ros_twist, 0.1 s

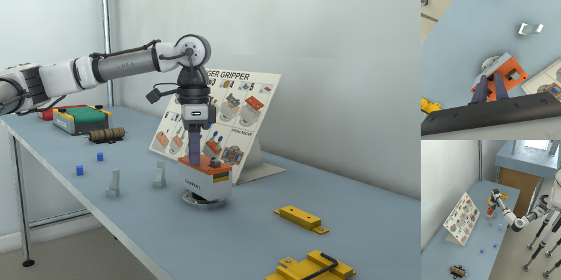R 700 95 902, 0 0 -100, 46 89 0, 16. Base. Camera 263 -594 1141, 55 80 -24, 82 -57 0

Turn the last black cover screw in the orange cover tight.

twist: {linear: {x: 0.000, y: 0.000, z: 0.000}, angular: {x: 0.00, y: 0.00, z: 1.66}}
gripper: {position: 0.016}
cmd_vel: {linear: {x: 0.000, y: 0.000}, angular: {z: 0.00}}
